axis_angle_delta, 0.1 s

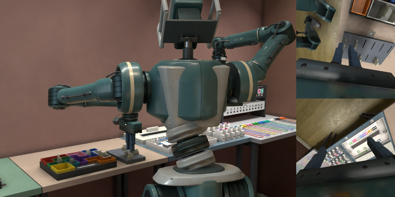R 385 -288 317, 0 0 -100, 0 100 0, 110. L 313 154 72, 0 0 -100, 92 38 0, 16. Base. Camera -1175 444 516, 96 -24 -15, -24 -97 0

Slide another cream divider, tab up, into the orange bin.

left position: 0.0 0.0 -1.5; rotation: 0.01 0.09 1.00 0.5
base: 0.0 0.0 0.0
